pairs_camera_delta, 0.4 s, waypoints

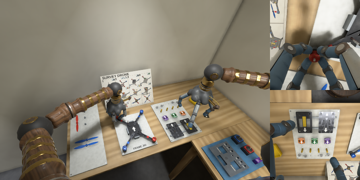R 366 121 819, -6 74 68, -90 -33 29, 131, tips 0 -75 179, 146 0 157, 0 75 179, -146 0 157. L -137 201 962, -7 73 67, 98 17 -9, 27, tips 0 21 177, 22 0 178, 0 -26 178, -24 1 178. Base. Camera 852, 6 -73 -68

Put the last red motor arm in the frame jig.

R: position x=+0 y=+0 z=+0 grip=+1 thumb thumb_x=+0 thumb_y=-1 thumb_z=-1 index index_x=+0 index_y=+0 index_z=+0 middle middle_x=+0 middle_y=+0 middle_z=+0 ring ring_x=+0 ring_y=+0 ring_z=+0 | L: position x=+0 y=+1 z=+0 grip=+20 thumb thumb_x=+0 thumb_y=+16 thumb_z=+1 index index_x=+8 index_y=+0 index_z=+0 middle middle_x=+0 middle_y=-5 middle_z=+1 ring ring_x=-6 ring_y=-1 ring_z=+0 | base forward=+0 left=+0 turn_left=+0.0
